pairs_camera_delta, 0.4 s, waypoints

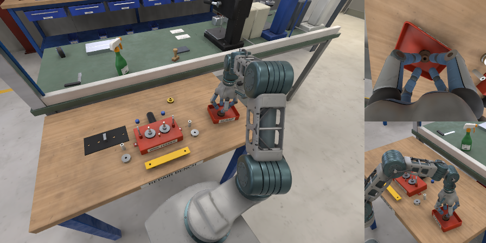R 219 -80 887, 0 65 76, -100 -1 2, 35, tips 0 -27 157, 27 0 157, 0 27 157, -27 0 157. Base. Camera 688, 0 -65 -76

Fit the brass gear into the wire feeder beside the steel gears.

position x=-139 y=-51 z=+20 thumb thumb_x=+0 thumb_y=+0 thumb_z=+0 index index_x=+0 index_y=+0 index_z=+0 middle middle_x=+0 middle_y=+0 middle_z=+0 ring ring_x=+0 ring_y=+0 ring_z=+0 | base forward=+0 left=+0 turn_left=+0.0
